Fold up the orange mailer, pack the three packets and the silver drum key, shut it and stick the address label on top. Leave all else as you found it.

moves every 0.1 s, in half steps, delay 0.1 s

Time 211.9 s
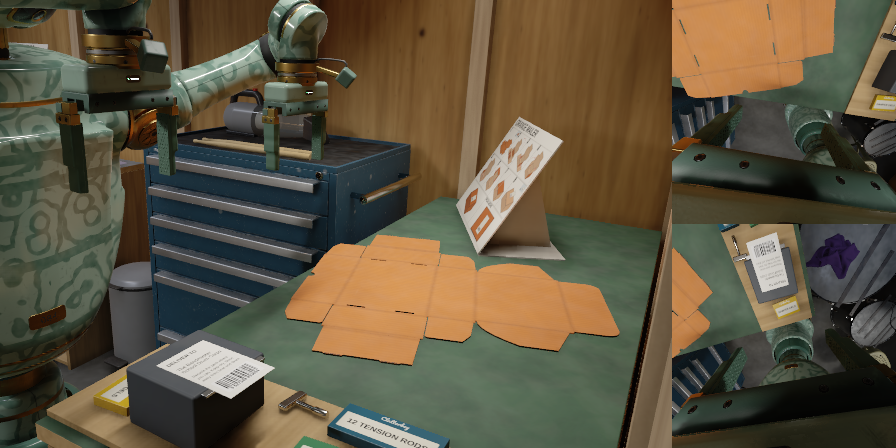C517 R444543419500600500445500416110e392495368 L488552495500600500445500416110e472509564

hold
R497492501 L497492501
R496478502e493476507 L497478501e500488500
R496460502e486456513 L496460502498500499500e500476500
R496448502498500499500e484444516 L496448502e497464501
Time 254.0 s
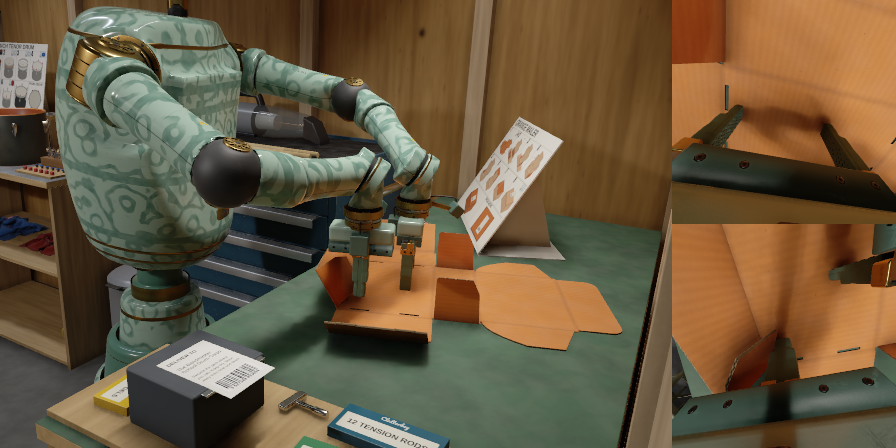C517 R518611496500600500599500485000e468545444 L542614529500600502483502402109e511533588

R534498458499522497500 L502474501500500500500
R542496488499542494500 L503432502499498502483
R538494509500552493500 L499404516497496501500
R527494517500554493500 L489404534497498501461
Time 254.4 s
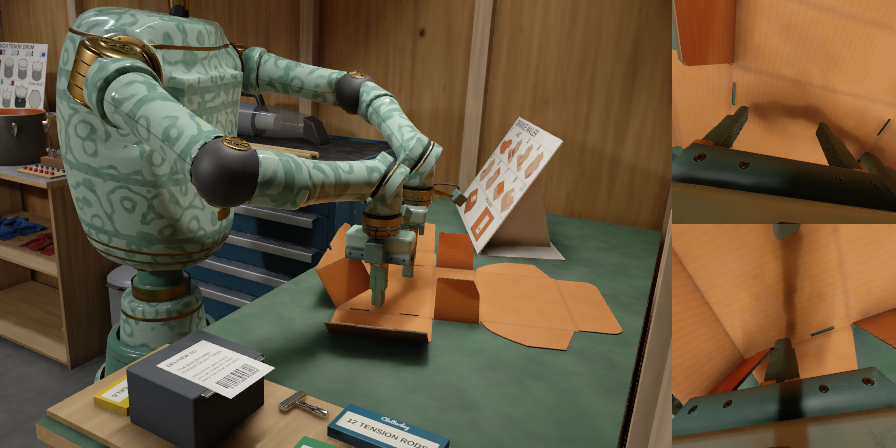C517 R526610492502600500592498461000e469544445 L542602530500600500484500401092e513525592

R520496516502554494500 L474424555
R516496519502554494512 L460442572502500501466e511442583
R512498521503554495500 L447458580e503446590
R510496521503552495500 L435466576502500501489
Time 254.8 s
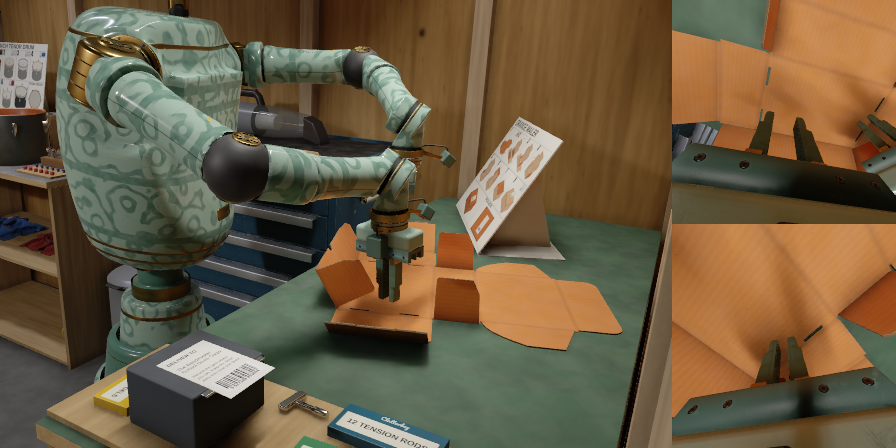C517 R529609496506600500570496428012e471543448 L535589543501600500485500401028e516513610

R510498521503552495500 L425480570
R512498521503554492510 L417492564502500501483
R512500525505554493500 L410500559
R512500528505552493539 L410500557
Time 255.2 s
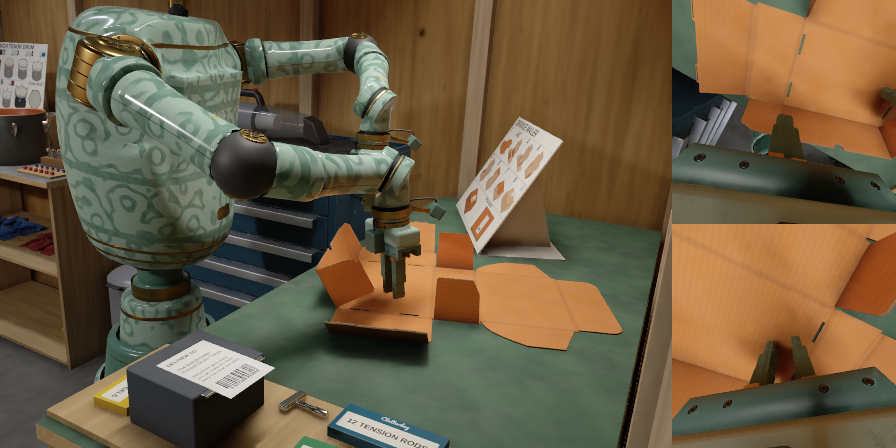C517 R532609500510599500537496407022e473543451 L518587556501600499485499401000e514508624

R514502532505552493500 L412510556
R515504537506552492540 L421524550
R516508540506552492540 L448556532
R516510540504550491520 L478586514
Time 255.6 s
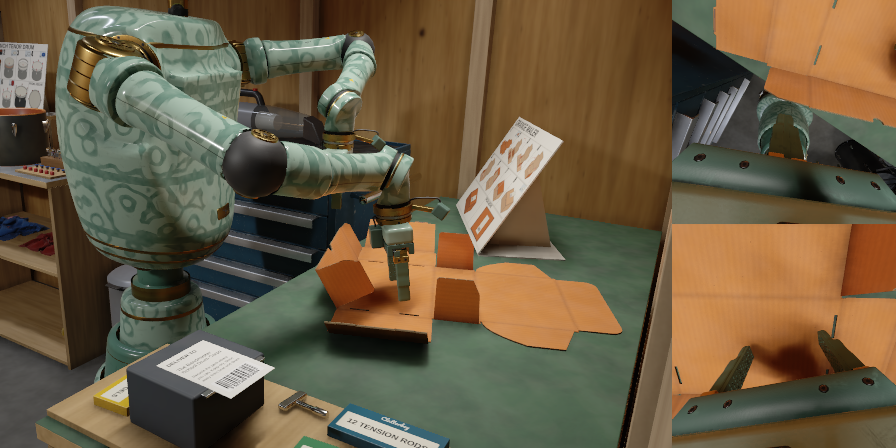C517 R535610508515599498499499400101e477544457 L502592566500600499485499401000e513509631

R509520526503530492500 L497602501502498501500
R503526509502510497500 L502596497
R497520501 L501560496500500500500
L500522500
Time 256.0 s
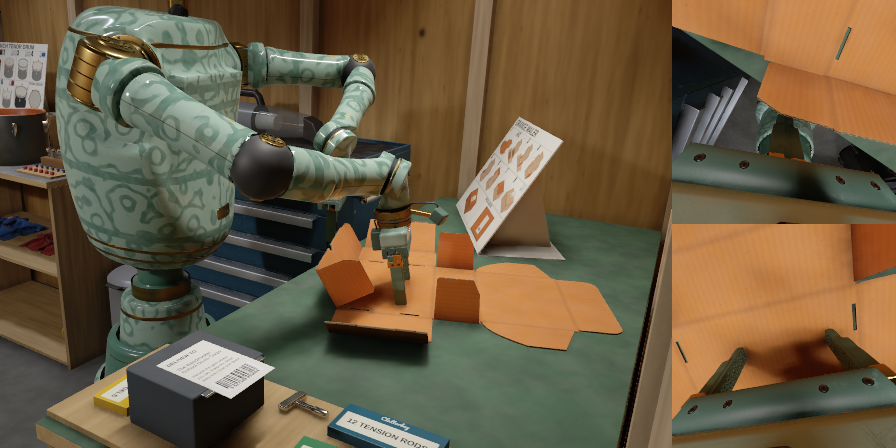C517 R537613511518598498485501401109e478546460 L502611566499600500485500401000e514522628

hold
hold
L525498503
R496514499 L550498508
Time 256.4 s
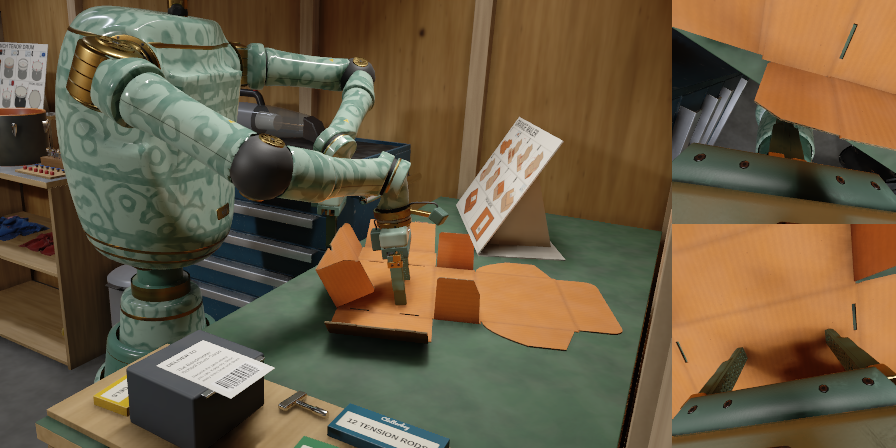C517 R537613511518598498485501401109e477546460 L504611566500600500485500401000e514523629

L562500509
L561500506
L572500494
L580500475
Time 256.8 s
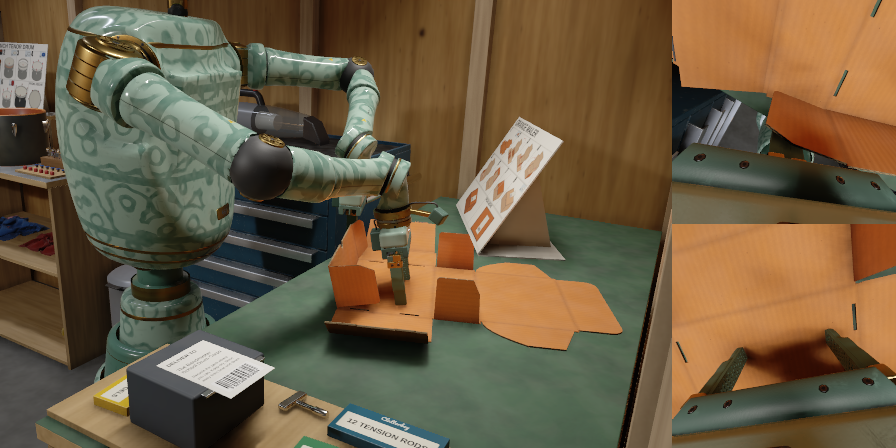C517 R537613511518598498485501401109e477546460 L517611567500600500485500401000e513522630

L573500448494500501500
L555498428489500502500
L527498419487500501500
L501498418486500500500
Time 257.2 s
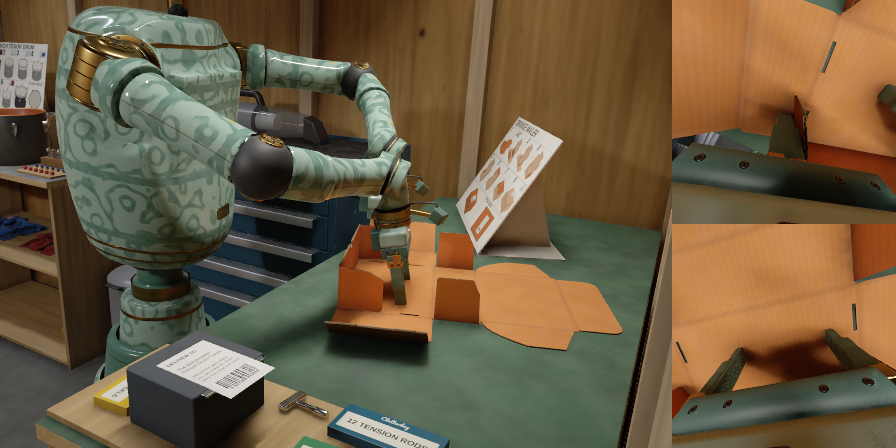C517 R537613511518598498485501401109e477546460 L529611554498600495485495401000e515526620

L478498426484498501500
L462500439487498501500
L453500455489500502500
L454498471490500500500
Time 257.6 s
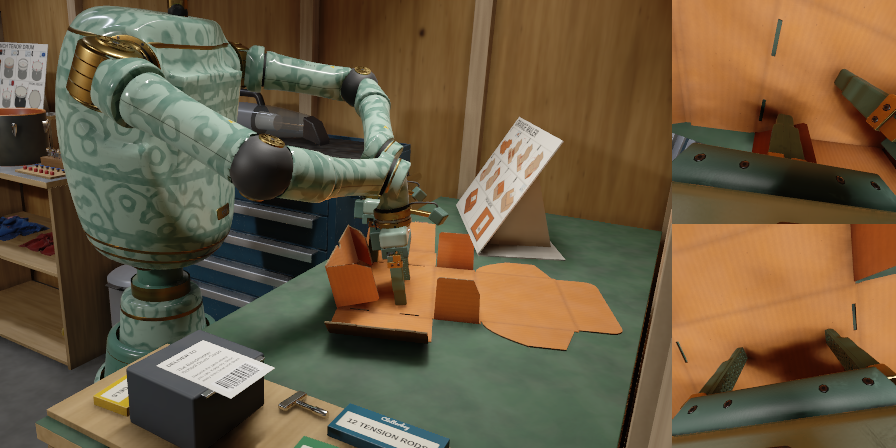C517 R537613511518598498485501401109e477546460 L522611541497599486485486402000e515528614

L470498487
L488500496497500501500
hold
hold
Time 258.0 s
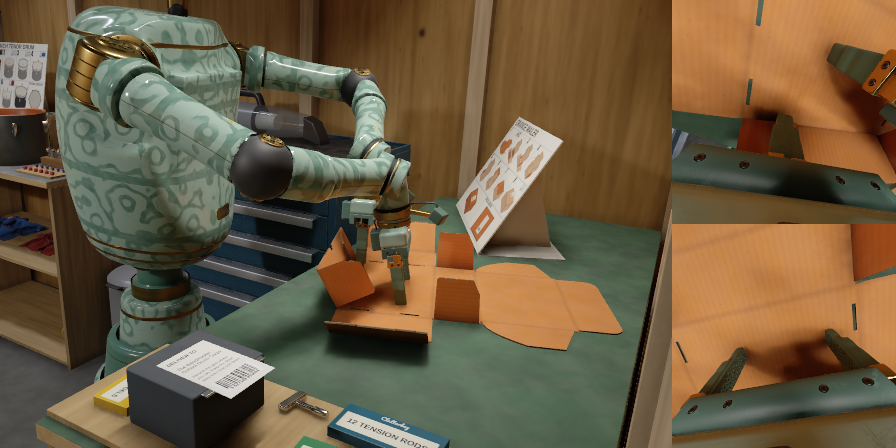C517 R537613511518598498485501401109e477546460 L519611539497598483485483403000e515529615

R497514498499500502500 L524500512504500501500
L547500527508500498500
L552500544511500498500
L546494554514504497512
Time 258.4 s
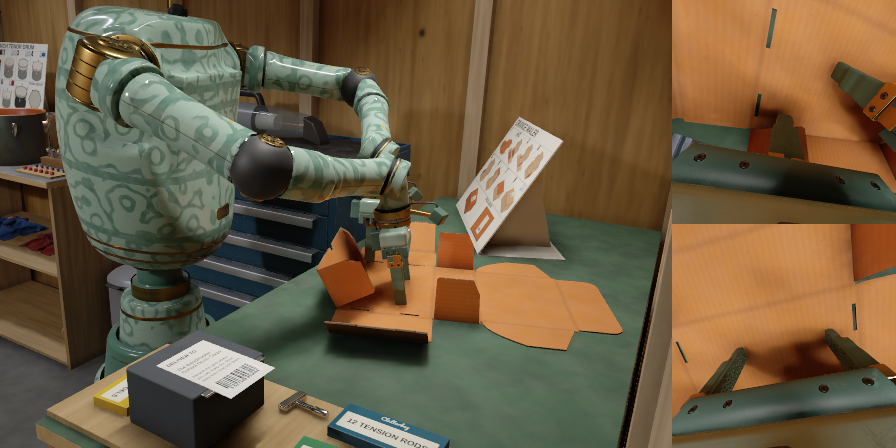C517 R537613511518598498485501401109e477546460 L526611545498599488485488402000e515528616

L536460542512526496500
L527426521511548495516
L525414510511558495500
L528422505509562497517
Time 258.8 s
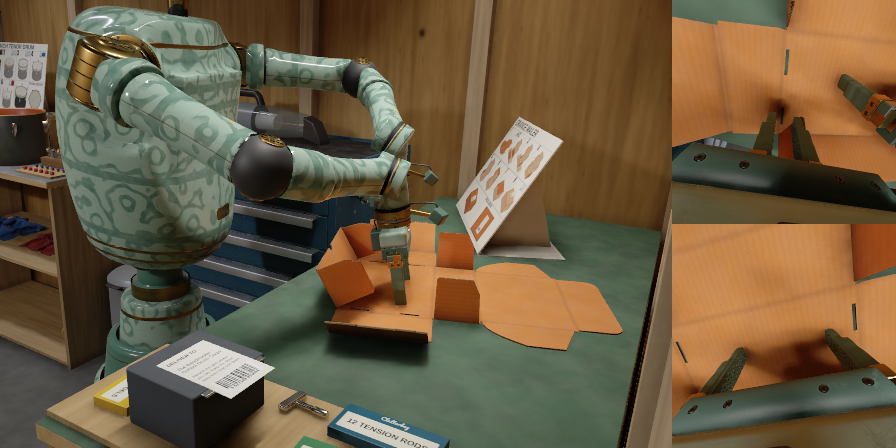C517 R537613511518598498485501401109e477546460 L532599551499600497459497409022e515520618

L537444499507564497500
L545466495504564498517
L549484493501562498500
L550490491498562499518
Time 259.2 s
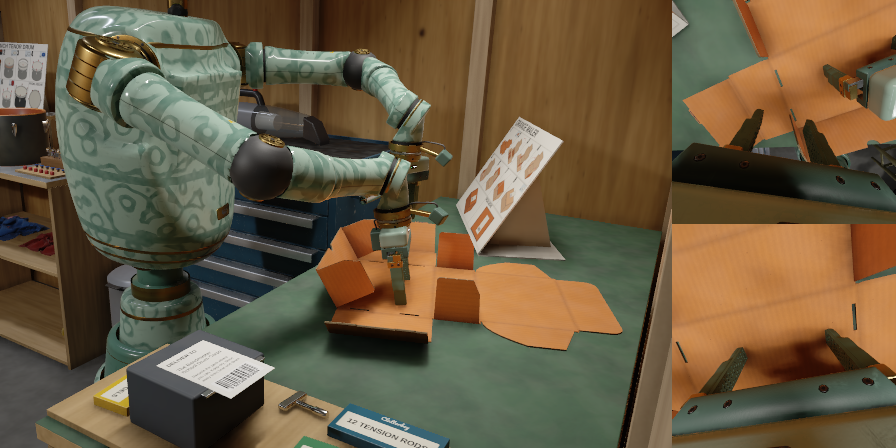C517 R537613511518598498485501401109e478546460 L541590550500600500423500437056e516519615

L553494490498562499500
L553494490498562499519
L553494490498560499500
L553498490498562499516
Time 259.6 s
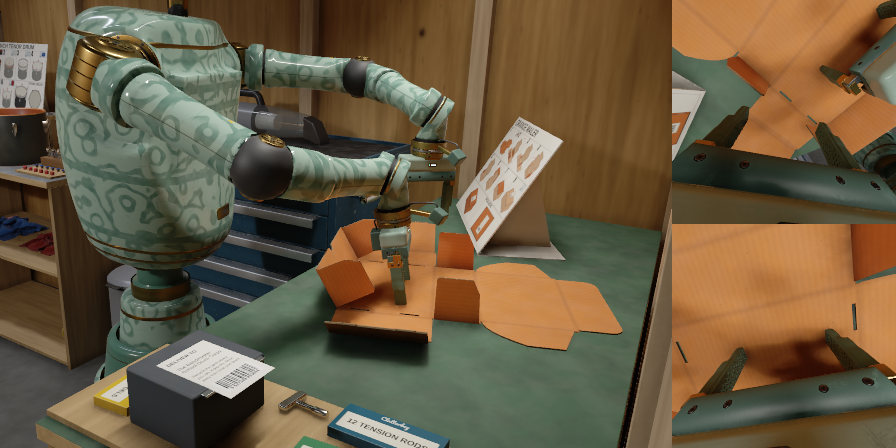C517 R537613511518598498485500401109e477546460 L552588549499600500403499477093e516523609

L554514489499560497500
L553534490499554497500
L540564491499534497500
L525584495
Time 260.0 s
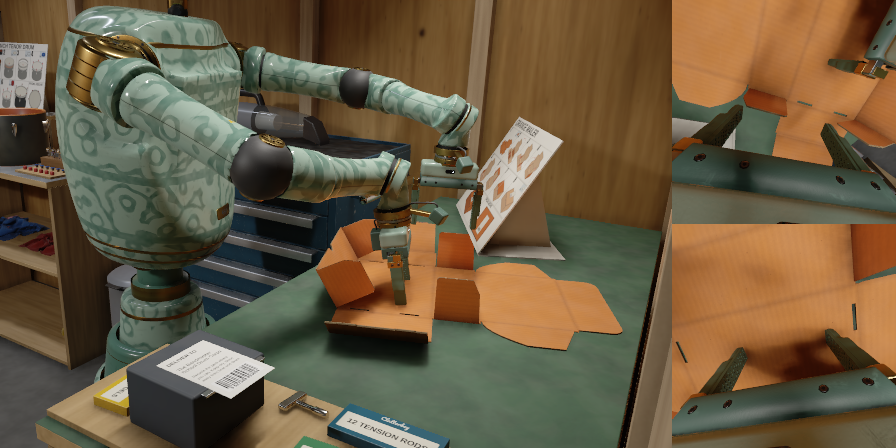C517 R537613511518598498485500401109e478546460 L562595547499600501401499514109e514530598

L511562498499502497500
hold
L501504498
hold
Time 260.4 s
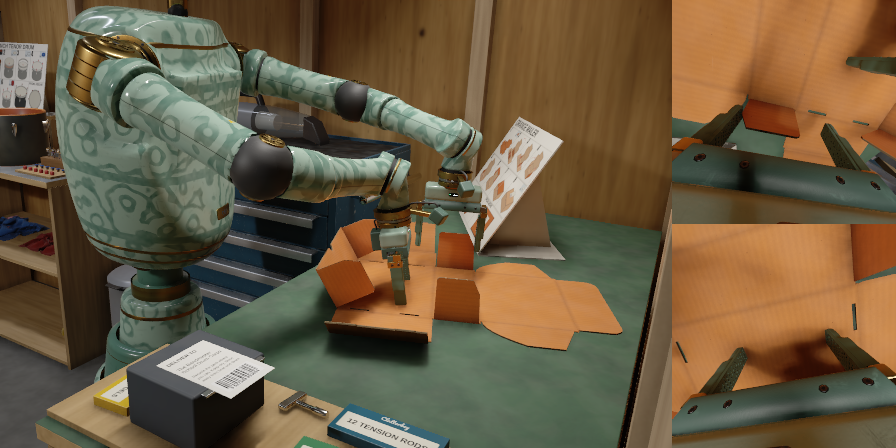C517 R537613511518598498485501401109e477546460 L564603547500600501401500515109e512534595

hold
R498516499 L498502499499500502500
R500518500 L494500501499502504500
L491492503502502508497
L486484503502500511500
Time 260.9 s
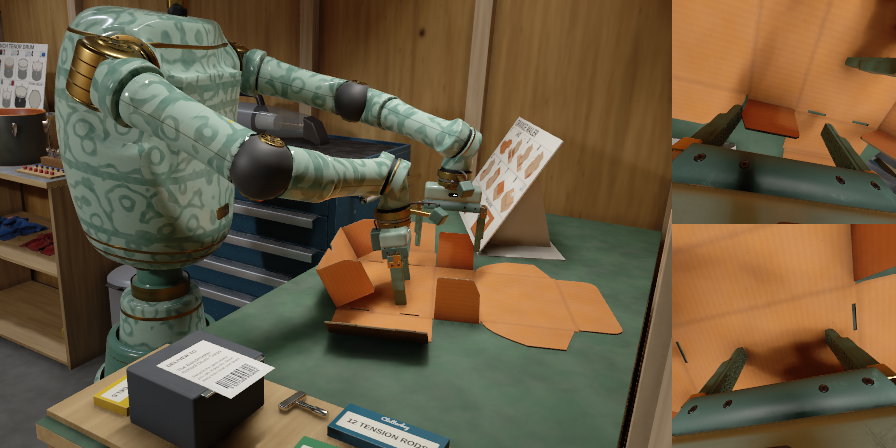C517 R537613511518598498485500401109e478546460 L563602547499600500401499516109e513534595

L479478502503500514500
L474474502503500514500e506482502
L471472504503502517500
L468472504503502514497
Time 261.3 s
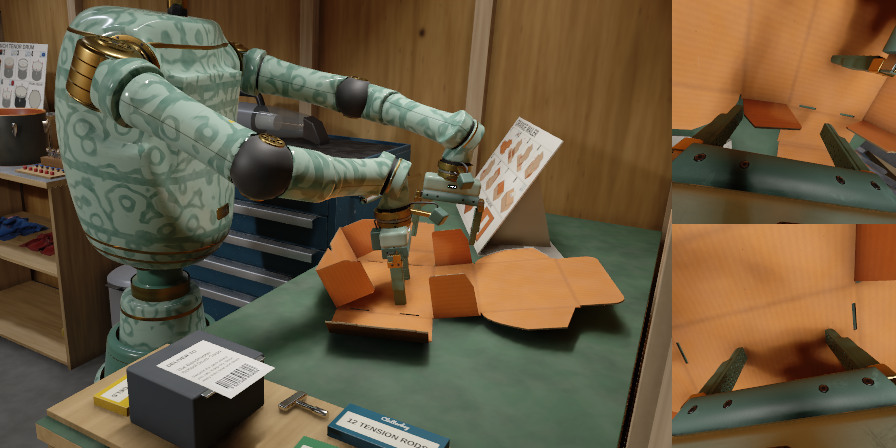C517 R536613511517598498485501401110e478546461 L560597547492600502402491515108e513530596

L462476505501500503500
L453484509501500496500
L446488511501500503500
L448488508501500516500
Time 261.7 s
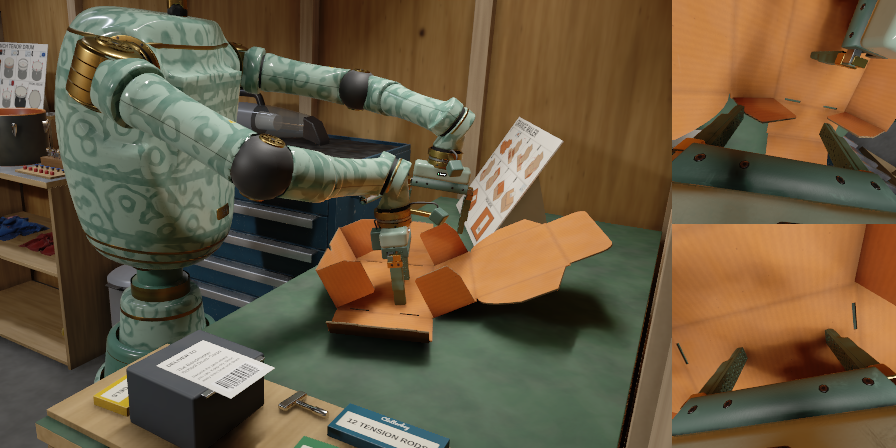C517 R536613512517598498485501401109e478546461 L552592549493600502401493515106e515527607

L465496505
hold
hold
hold
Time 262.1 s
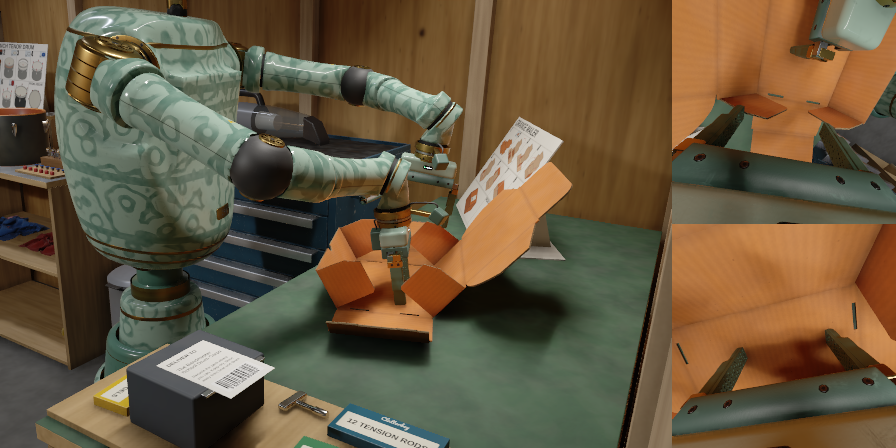C517 R536613512517598498485500401109e478546461 L547590549487599502402487515105e515527608

hold
L483506503502498508500
L471506504502498511500
L457508506504498515500
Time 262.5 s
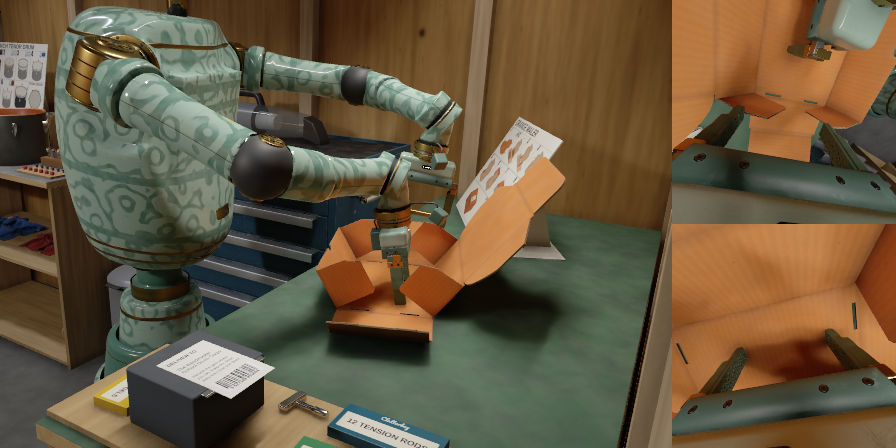C517 R536613512518598498485501401109e478546461 L544590550485599502402485514105e515526609

L451512507503500517497
L450518509502500511500
L455524508501500503504
L469524506500500493500
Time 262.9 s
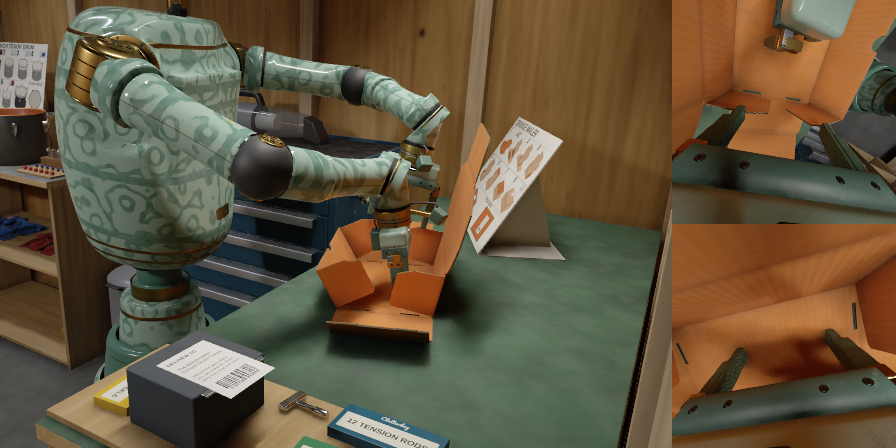C517 R536613512518598498485501401109e478546461 L534591551481598502403481514106e515527614

L487524505500500490495
L501520503499500494500
L508514498500500500488
L513514499502500501500
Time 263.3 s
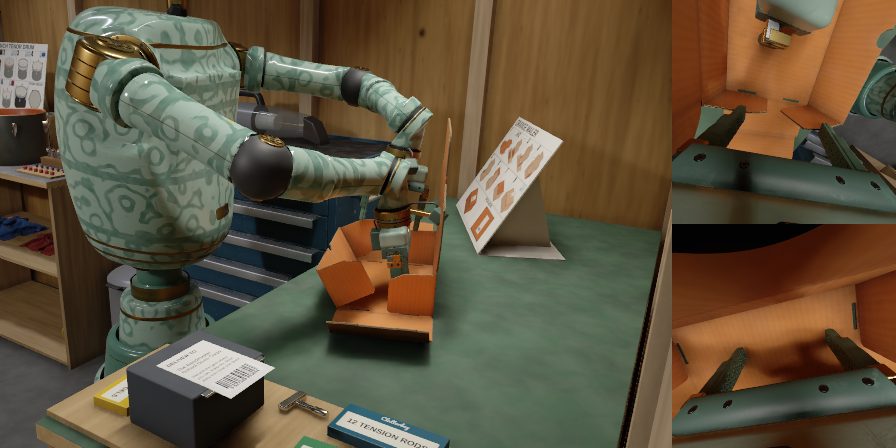C517 R536613512518598498485500401109e478546461 L533593551488599502402488514088e515528616

L516514499501500498488
L517518500501500496500
L516516499498500492489
L514520500499500487500
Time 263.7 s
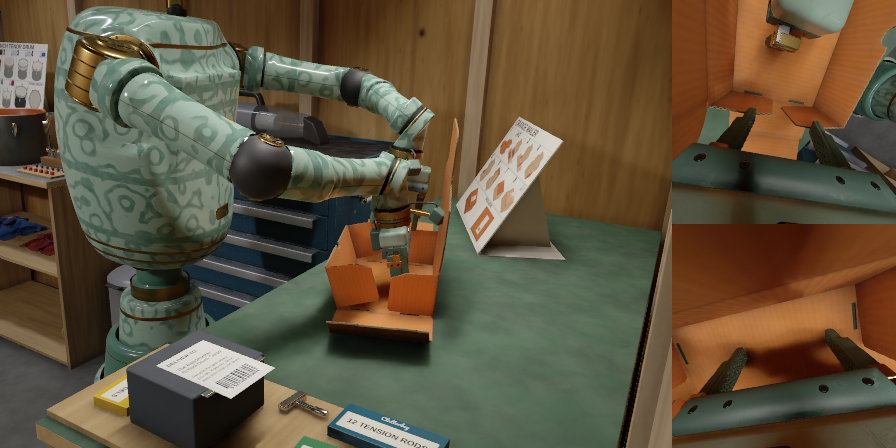C517 R536613512518598498485500401109e478546461 L536594550494600501401494514063e515528616

L513518499499500484489
L509518501500500490500
L504514501
L502514501500500500500
